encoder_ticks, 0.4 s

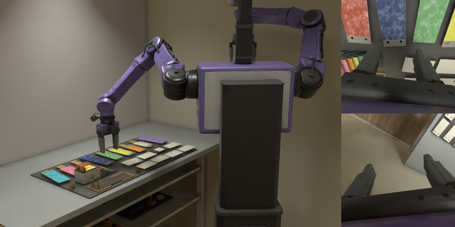R joints 143 19 60 82 102 112 -167, 484 -75 461, 0 0 -100, 0 100 0, 94. L joints 116 9 -50 107 83 -51 140, 330 551 83, 0 -1 -100, 69 -73 0, 63. Torso joints 825. Base. Camera -1448 280 678, 97 -1 -24, -1 -100 -1
3669,2268,2735,2977,3208,3328,149,94,3372,2151,1480,3261,2988,1470,3641,63,825,0,0,2048

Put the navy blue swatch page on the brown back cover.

3670,2268,2735,2977,3208,3328,149,94,3307,2197,1512,3215,3033,1504,3744,63,825,0,0,2048
